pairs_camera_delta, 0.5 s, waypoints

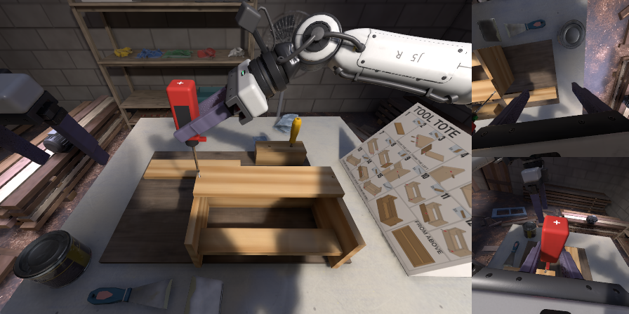R -101 -60 359, -83 40 38, 0 -68 73, 42. L -325 0 353, 0 53 85, -100 0 0, 112. Base. Head 0 43. Camera 530, 0 -73 -68

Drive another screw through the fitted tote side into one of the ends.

R: position x=+1 y=+6 z=+5 rotation rx=+0.1 ry=+0.0 rz=+0.1 grip=-10 | L: position x=+0 y=+0 z=+0 | base forward=+0 left=+0 turn_left=+0.0 | head pan=+0.1 tilt=+0.0
